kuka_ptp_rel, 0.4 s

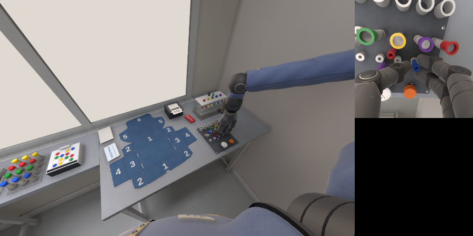R joints 116 58 -131 128 -72 -6 -137, 581 -392 52, 5 -11 -99, 39 -91 12, 6, tips 0 -15 177, 15 14 178, -15 13 178. Torso joints 750. Base. Camera 136 -20 668, 70 -10 -71, -14 -99 0

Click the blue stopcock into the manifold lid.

PTP_REL {A1 0.58, A2 0.12, A3 0.26, A4 0.20, A5 -0.50, A6 0.58, A7 0.09}
GRIP(0.0)
SET_thumb({thumb_x 0.0, thumb_y 1.3, thumb_z -0.9})
SET_index({index_x 0.0, index_y -1.1, index_z -0.7})
SET_middle({middle_x 0.0, middle_y -2.1, middle_z -0.8})
